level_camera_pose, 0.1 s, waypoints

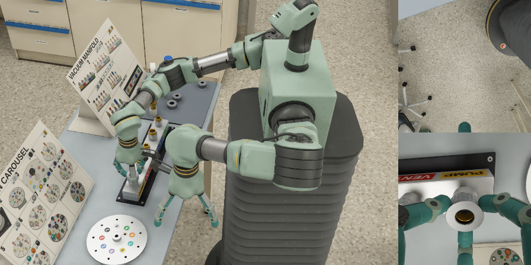R -210 1246 1134, 0 100 0, -73 0 -68, 35, tips 0 -25 146, 22 13 146, -22 14 146. L -23 1028 818, 0 100 0, 0 0 100, 142, tips 0 82 147, 71 -41 147, -71 -41 147. Base. Camera 2190, 1 68 73, 100 -1 0
R448812534500600500427500432035t500500500i500500500m500500500 L494757454500600500500500600142t500500500i500500500m500500500 B500500500

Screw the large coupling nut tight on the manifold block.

R447811534500600500426500432020t500504498i495497498m505496498
